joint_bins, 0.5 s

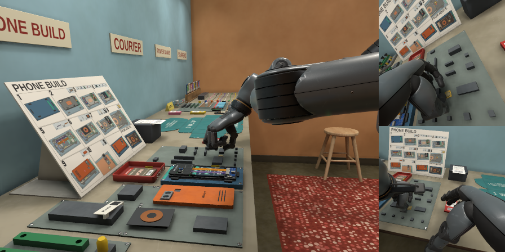R joints 131 137 -142 117 -70 43 -172, 455 -328 909, 4 52 -85, 100 -8 0, 96, tips 17 -13 122, 29 106 123, 6 107 125, -18 107 121. L joints 83 7 -80 85 48 -100 116, 528 -176 824, 0 0 -100, -92 -38 0, 5, tips 18 -31 108, 25 -60 109, 6 -44 76, -13 -40 67. Torso joints 522. Base. Camera 403 633 1083, 26 -94 -21, -97 -26 -3

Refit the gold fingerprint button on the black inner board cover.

128 128 128 128 128 128 128 255 128 128 128 128 128 128 128 128 128 128 128 128 127 125 126 125 127 129 129 10 128 126 128 128 128 128 128 128 127 128 128 127 128 128 128 128
